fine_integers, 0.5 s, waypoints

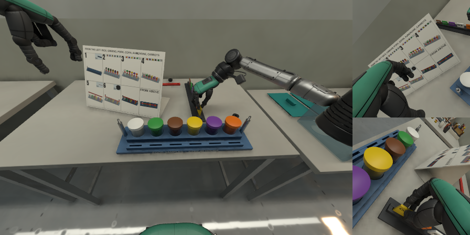R 588 -134 71, 0 0 -100, -6 100 0, 1, tips 15 38 125, 24 54 126, 6 54 125, -10 40 65, -21 39 59. L 479 270 308, 0 1 -100, -96 27 0, 70, tips 14 -4 124, 23 -89 125, 6 -89 125, -10 -40 66, -21 -39 60. Base. Head -2 34. Camera 161 -4 412, 72 -3 -70, -4 -100 1
58832,-13430,7061,-883,31370,-34,93,1502,3811,12466,2391,5366,12627,644,5441,12534,-983,4034,6502,-2113,3944,5872,47890,27007,30832,-19011,24969,89,7029,1450,-368,12402,2346,-8888,12532,611,-8906,12509,-982,-4048,6590,-2116,-3885,5969,0,0,0,-402,6019

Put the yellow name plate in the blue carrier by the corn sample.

52374,-11800,14893,-10094,29751,-30,0,1697,5651,11787,2189,4399,12214,529,4549,12135,-975,4022,5922,-2080,3948,5512,47848,27018,30885,-19008,24967,77,7042,1452,-315,12402,2344,-8901,12532,608,-8870,12521,-985,-4041,6508,-2092,-3878,5974,0,0,-1,-375,5997
